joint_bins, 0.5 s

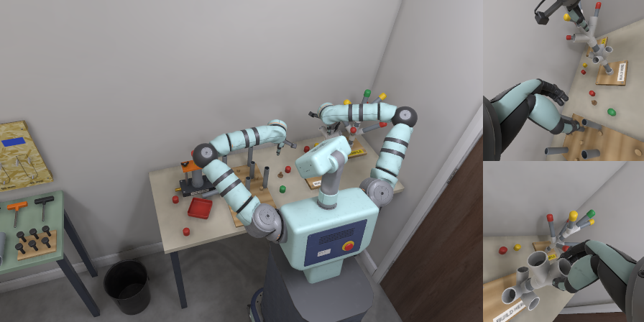R joints 144 70 -118 115 129 -116 161, 486 -263 325, 4 -4 -100, 47 -88 6, 22, tips 8 23 104, 21 58 106, 5 56 105. L joints 120 60 -73 121 113 -82 82, 426 20 340, 0 0 -100, -82 57 0, 41, tips 13 -12 105, 20 -66 105, 5 -66 105. Torso joints 206. Base. Camera -575 557 1417, 65 -24 -72, -31 -95 3

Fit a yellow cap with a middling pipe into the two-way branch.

124 127 127 131 123 132 130 23 128 128 128 128 128 128 128 128 128 128 128 128 128 128 128 128 129 128 128 128 128 128 128 128 128 128 128 128 128 128
